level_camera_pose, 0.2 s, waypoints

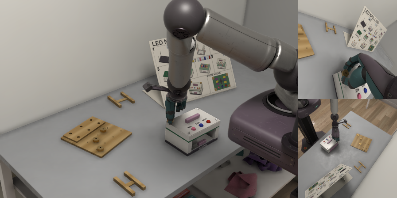R 107 781 1247, 0 100 0, 5 0 100, 23, tips 16 26 124, 24 63 125, 6 64 125, -10 40 66, -21 39 59. Base. Camera 891, 2 49 87, 100 -3 0
R527695562500600500505500600023t500500500i500500500m500500500r500500500l500500500 B500500500

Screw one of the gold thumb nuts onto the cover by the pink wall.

R527696562500600500507500600021t499504499i500499500
